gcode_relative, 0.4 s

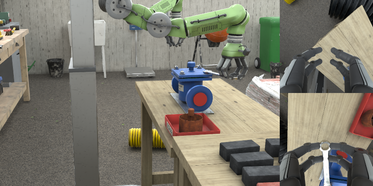R 483 -262 965, -4 -1 -100, -96 -29 5, 18, tips 19 -20 131, 18 15 129, -18 11 130, -18 -15 130. L 410 421 1018, 0 0 -100, 74 -67 0, 22, tips 18 19 147, 18 -19 147, -18 -19 146, -18 19 146. Base. Camera -92 -1684 1315, 13 96 -26, 99 -14 -1

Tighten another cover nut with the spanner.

T1 G91 G1 X-10.8 Y-2.0 Z-0.2 A0.0 B0.1 C-4.2 S3.5
T2 G91 G1 X0.0 Y0.0 Z0.0 A0.0 B0.0 C0.0 S21.1
